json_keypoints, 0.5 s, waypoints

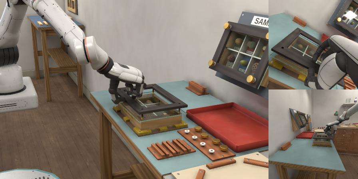R 488 -490 85, 17 13 -98, 98 0 18, 13, tips 27 42 155, 28 89 157, 9 64 89, -15 61 79, -31 60 72. Base. Camera 44 -1599 555, 36 87 -33, 92 -38 1
{"arm": {"points": [466.9, -505.7, 201.8, 471.5, -489.7, 81.8, 504.2, -489.7, 87.7], "thumb": [27.1, 42.1, 154.7], "index": [28.1, 88.8, 157.0], "middle": [9.1, 64.3, 88.9], "ring": [-14.7, 60.6, 79.3], "little": [-31.3, 59.7, 72.3]}, "base": [0.0, 0.0, 0.000]}

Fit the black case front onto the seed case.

{"arm": {"points": [466.3, -505.0, 189.7, 477.9, -489.3, 70.9, 497.5, -489.3, 74.5], "thumb": [29.6, 64.3, 144.2], "index": [29.7, 66.1, 143.2], "middle": [9.2, 64.3, 88.8], "ring": [-14.2, 60.4, 79.2], "little": [-30.6, 59.6, 72.4]}, "base": [-0.1, -0.1, 0.000]}
